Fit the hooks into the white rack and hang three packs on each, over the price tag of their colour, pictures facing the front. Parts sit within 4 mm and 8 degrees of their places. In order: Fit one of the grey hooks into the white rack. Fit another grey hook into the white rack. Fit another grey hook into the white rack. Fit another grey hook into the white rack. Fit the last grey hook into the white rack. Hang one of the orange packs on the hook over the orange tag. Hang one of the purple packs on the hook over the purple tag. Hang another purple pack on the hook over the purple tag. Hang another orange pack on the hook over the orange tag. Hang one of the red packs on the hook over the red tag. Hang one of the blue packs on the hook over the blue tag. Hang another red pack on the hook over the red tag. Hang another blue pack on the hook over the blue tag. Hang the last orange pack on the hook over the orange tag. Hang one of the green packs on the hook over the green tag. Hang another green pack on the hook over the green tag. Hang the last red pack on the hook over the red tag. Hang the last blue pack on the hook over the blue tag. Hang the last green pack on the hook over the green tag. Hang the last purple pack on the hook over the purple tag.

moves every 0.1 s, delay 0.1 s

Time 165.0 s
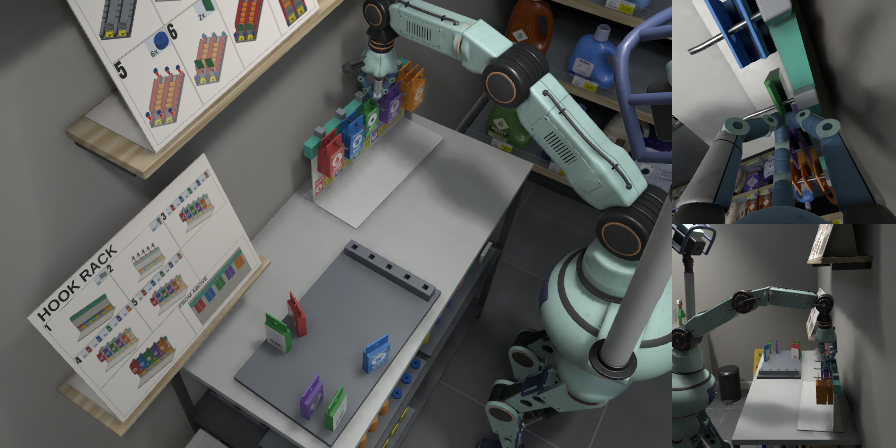C552 R521781576496600501501499600000t500493644i507505646m494501645e585717514

hold
R500499500
hold
hold
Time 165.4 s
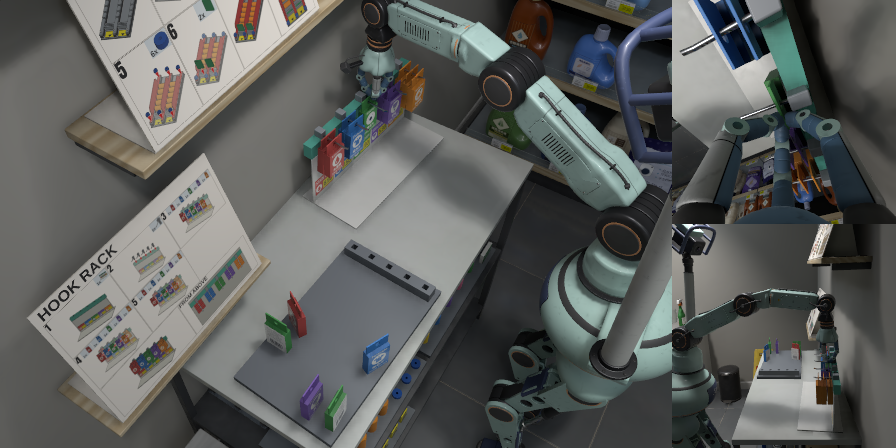C552 R521781576496600501501499600000t500493644i507505646m494501645e584718514

Rt500521485i470482474m529486475
Rt500508496i489493493m511495493
Rt500499500i501500500m499500500
Rt500497500i502501500m497502500
Rt500499499i502501499
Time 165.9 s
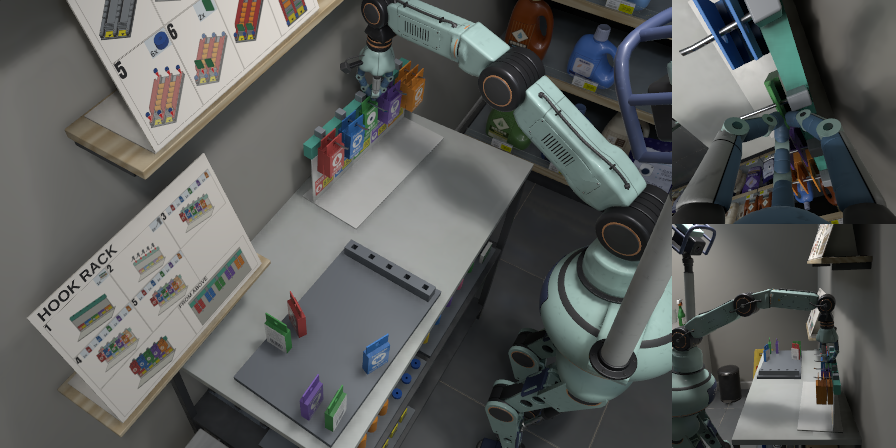C552 R521781576496600501501499600002t500491645i509506647m492501645e584718514

hold
R500498500
R500488499501499501500
R499478496501498501500t500496500i504502500m496503500
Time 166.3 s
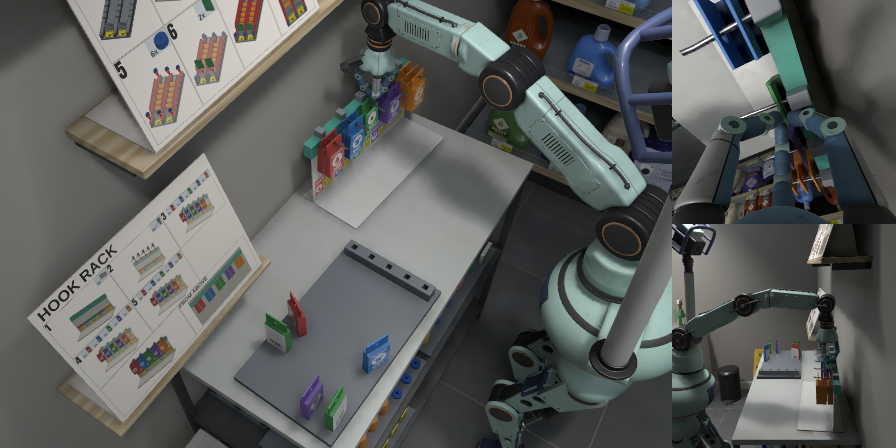C552 R521780576496600501501499600005t500490644i510507646m491503645e585717513

R493476481502491501500t500494501m495504501
R485483464503483501500t500494502i504502501m495505502
R480490450503476501500t500496502
R478497443503472500500
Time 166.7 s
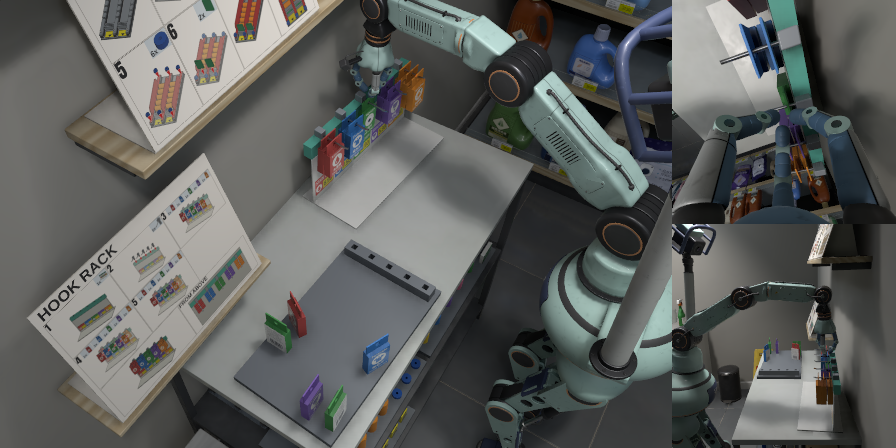C552 R516771566494600504483495598015t500485646i514509646m486507646e585705504

R477501442503472500500i501500500m499501500
R477503442502471501500t500499500
R477504441502471501500
R477505442502471501500m500501500
